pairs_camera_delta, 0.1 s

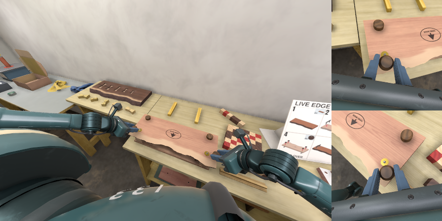R 219 188 470, -30 25 92, 87 -32 37, 32. L -168 90 577, 48 22 85, 71 47 -53, 32. Base. Camera 576, 0 -75 -66

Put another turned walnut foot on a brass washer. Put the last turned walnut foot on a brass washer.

R: position x=-4 y=+7 z=+5 grip=-4 | L: position x=-6 y=+8 z=+3 rotation rx=+0.0 ry=-0.1 rz=+0.0 grip=-5 | base forward=+0 left=+0 turn_left=+0.0
